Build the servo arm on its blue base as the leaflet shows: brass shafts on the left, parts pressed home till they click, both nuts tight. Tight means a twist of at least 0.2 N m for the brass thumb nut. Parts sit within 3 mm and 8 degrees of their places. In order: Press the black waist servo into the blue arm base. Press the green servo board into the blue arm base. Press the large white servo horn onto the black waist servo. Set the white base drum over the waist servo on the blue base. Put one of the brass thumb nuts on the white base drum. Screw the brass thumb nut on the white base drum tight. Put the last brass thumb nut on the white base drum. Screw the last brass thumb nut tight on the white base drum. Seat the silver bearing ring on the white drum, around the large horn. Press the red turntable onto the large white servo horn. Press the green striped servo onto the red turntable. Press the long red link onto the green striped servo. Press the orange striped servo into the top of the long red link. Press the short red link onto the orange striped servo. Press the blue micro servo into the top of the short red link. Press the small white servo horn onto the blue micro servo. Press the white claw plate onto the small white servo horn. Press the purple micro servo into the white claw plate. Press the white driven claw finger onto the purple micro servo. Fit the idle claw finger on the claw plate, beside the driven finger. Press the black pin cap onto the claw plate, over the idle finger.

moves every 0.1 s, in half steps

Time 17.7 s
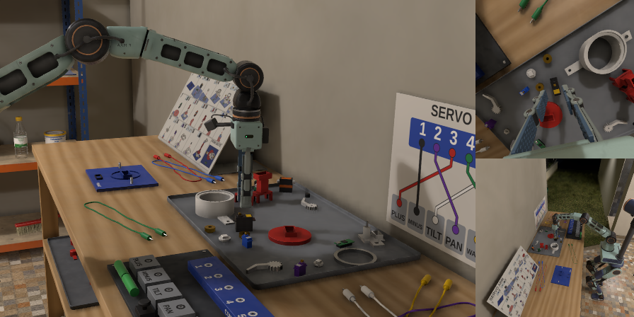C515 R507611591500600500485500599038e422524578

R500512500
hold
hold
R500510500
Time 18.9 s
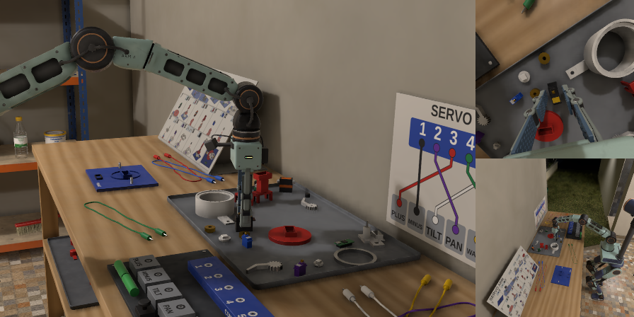C515 R507623592500600500486500599038e424528579

hold
R500498500500500500462
hold
hold
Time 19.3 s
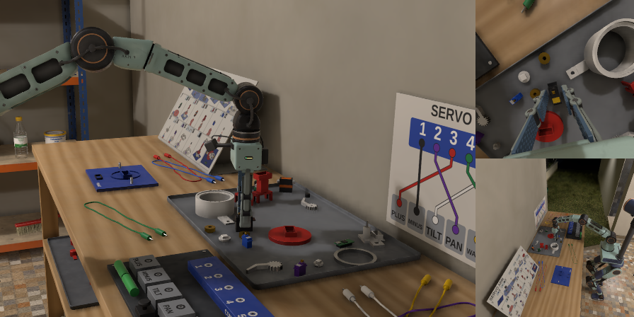C515 R507623592500600500486500599030e424528579

hold
hold
hold
hold
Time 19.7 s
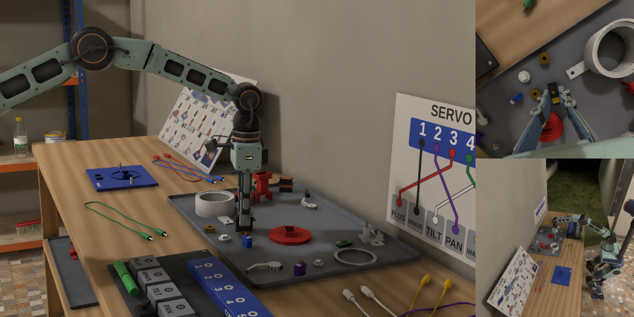C515 R507623592500600500486500599019e424528579

hold
R499480503e494492506
R496456505e488482508
R484438520500504500500
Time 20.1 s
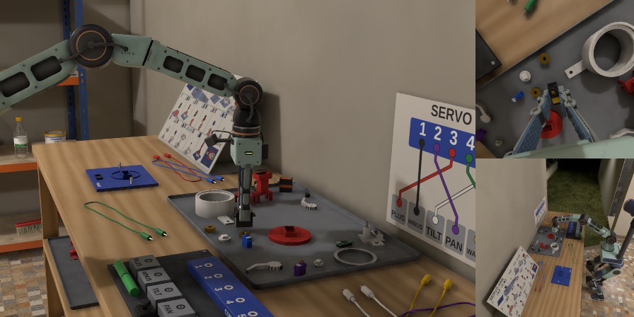C515 R507618592500600500486500599019e423526580

R470434536500510500500
R451438557500518500500
R434450575500526500500
R426464585498530501500
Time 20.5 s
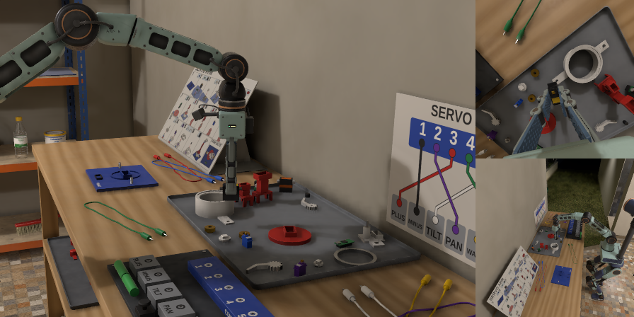C515 R497606604501600501499499600019e413515585

R422474590498532501500
R422482590498534501500
R421488591501538502500
R421494591501540502500
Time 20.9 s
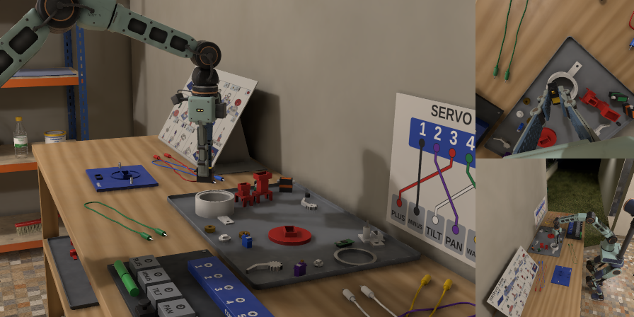C515 R480601623501600500525500597019e401507594

R421496591500540500500
R422500590500540500500
R421502591500542500500
R424504589500540500500
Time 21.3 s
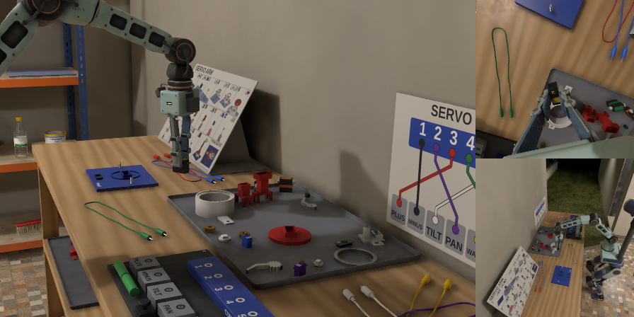C515 R463601643501600500553500585019e390504603

R422506590501540502500
R422510590501540502500
R422510590500538500500
R421512591500536500500
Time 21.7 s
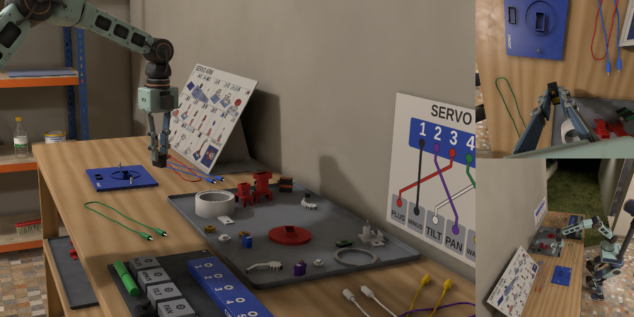C515 R446603663500600500575500566019e381506611

R421514591500534500500
R424516589500532500500
R426518588502530499500
R433520581503524501500
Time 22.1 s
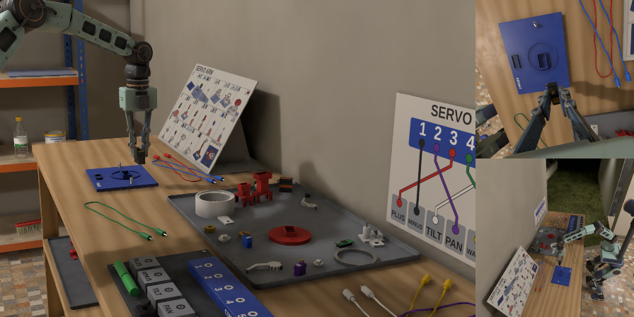C515 R429607683500600500589500545019e372511621

R442520568501516502500
R457518549500508500500
R471516533
R486514519
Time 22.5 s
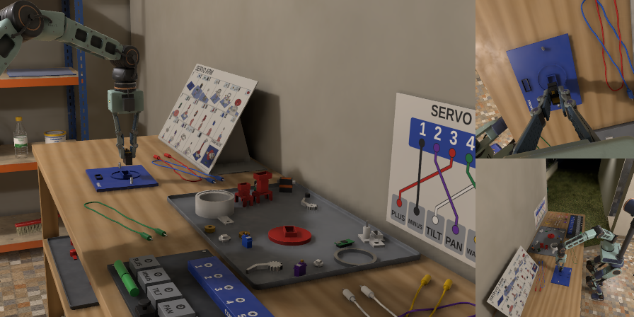C515 R419611694500600500592500538019e368517626

R494514506
R498508501
hold
hold
R502500499
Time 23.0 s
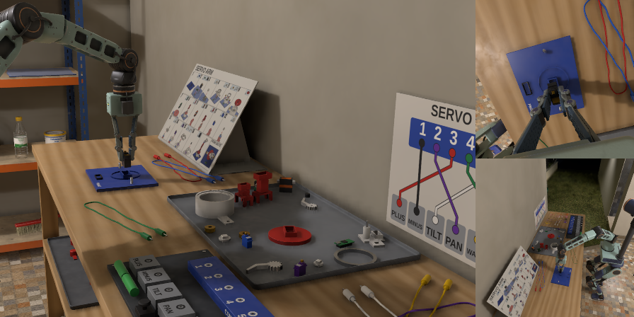C515 R418613695500600500592500538019e368517627

R500504500500502500500e493504504
R498508501
R498512501
R500512500
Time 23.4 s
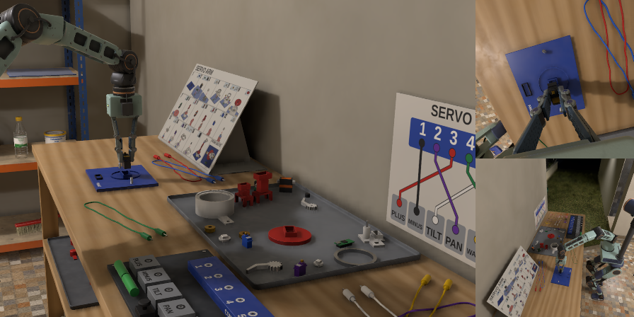C515 R418614695500600500593500538019e368518628

R498510501
R498510501
R500510500
R500512500
